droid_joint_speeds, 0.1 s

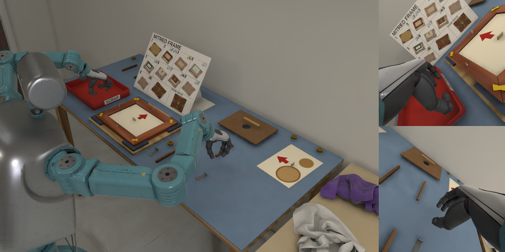R joints 117 62 -91 100 63 -73 59, 642 -362 79, 2 1 -100, 95 -30 2, 28, tips 15 25 125, 24 68 126, 6 68 125. L joints 137 72 -112 118 75 -63 46, 562 319 82, 0 0 -100, -100 8 0, 27, tips 16 -17 106, 16 -77 108, 6 -43 74. Torso joints 125. Base. Camera -168 -1067 973, 56 59 -58, 73 -68 0

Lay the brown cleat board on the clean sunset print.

[-0.08, 0.18, 0.14, -0.72, 0.25, 0.20, -0.78, 0.71, 0.000, 0.000, 0.000, 0.000, 0.000, 0.000, 0.000, 0.000, 0.000, 0.00, 0.01, 0.00, 0.01, 0.00, 0.00, 0.00, 0.71, 0.000, 0.000, 0.000, 0.000, 0.000, 0.000, 0.000, 0.000, 0.000, 0.000, 0.000, 0.000, 0.00]
